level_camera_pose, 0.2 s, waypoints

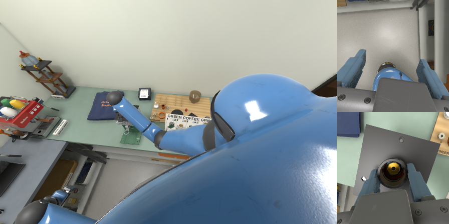R -290 629 447, -11 94 32, 95 0 31, 51. L -517 710 -38, -32 94 12, 37 1 93, 94. Base. Head -38 55. Camera 1682, 0 82 57, 100 0 0
R428657362489594532595500531051 L371677240468594512537501593094 B500500500 E500500

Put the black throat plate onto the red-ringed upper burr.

R428659362489594532595500532039
